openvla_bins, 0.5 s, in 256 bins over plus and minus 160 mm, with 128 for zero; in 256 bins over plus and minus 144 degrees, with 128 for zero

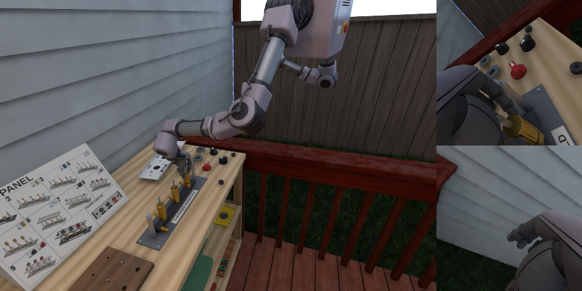R 255 -378 1464, 5 87 49, -81 -25 53, 96, tips 15 -12 123, 26 105 124, 5 106 125, -16 106 122, -40 102 103. L -144 121 992, 3 88 48, -25 48 -84, 14, tips 16 -26 124, 22 -65 126, 5 -44 63, -12 -42 56, -28 -40 51. Base. Camera 686, -4 -87 -49

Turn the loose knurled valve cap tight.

128 128 128 128 128 128 255 128 128 128 128 128 128 128 128 128 128 128 128 128 128 128 131 127 129 130 173 153 0 128 128 128 128 128 128 128 128 128 128 128 128 128 128 128 128 128 128
